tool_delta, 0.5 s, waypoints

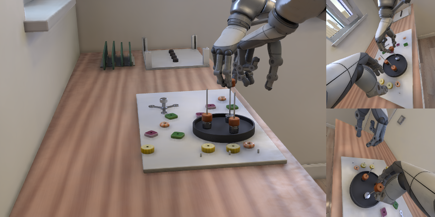R 173 330 1184, 0 100 0, -65 0 -76, 24, tips 15 30 134, 26 69 136, 7 70 136, -12 47 60. L 213 284 1008, 0 100 0, 70 0 -71, 39, tips 14 -23 135, 26 -78 135, 7 -79 135, -11 -43 72. Base. Camera 473, -1 32 95, 100 3 0

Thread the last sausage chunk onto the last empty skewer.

R500500497501501500509t500496500i500506500m500506500r500497510 L500500500500500500501t500500500i500500500m500500500r500500500 B500500500
